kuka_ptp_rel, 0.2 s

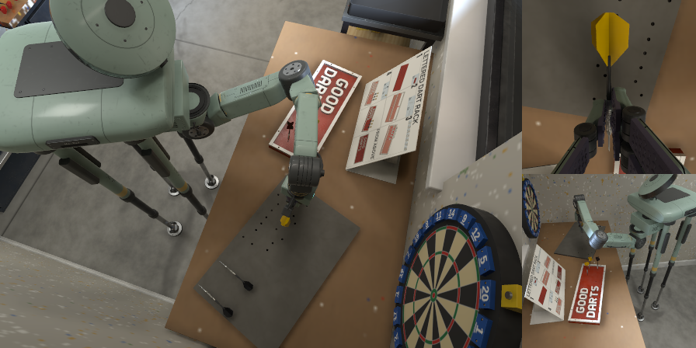R joints -7 109 68 103 65 106 21, 515 -331 204, -1 0 -100, -83 56 1, 5. Torso joints 607. Base. Camera 406 -584 1096, 2 37 -93, 99 -11 -3

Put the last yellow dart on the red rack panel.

PTP_REL {A1 -6.24, A2 -2.56, A3 -2.25, A4 -3.26, A5 -3.13, A6 -1.77, A7 16.92}
GRIP(0.0)
SET_torso({t1 1.0})
